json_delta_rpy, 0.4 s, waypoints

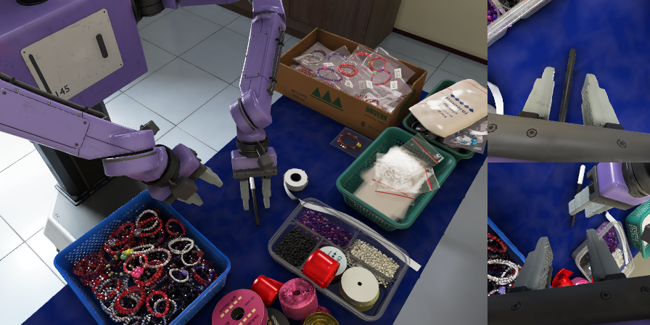R 500 -19 709, 16 50 -85, 29 80 53, 44. L 543 87 581, 33 -33 -89, -71 -71 0, 36. Camera 852 -305 1316, -42 48 -77, 77 64 -2

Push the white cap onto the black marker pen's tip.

{"right": {"position": {"x": -0.2, "y": 0.0, "z": 0.2}}, "left": {"position": {"x": -10.3, "y": 29.3, "z": 81.2}, "rotation": {"roll": 0.4, "pitch": 0.3, "yaw": 0.0}, "grip": 0.53}}
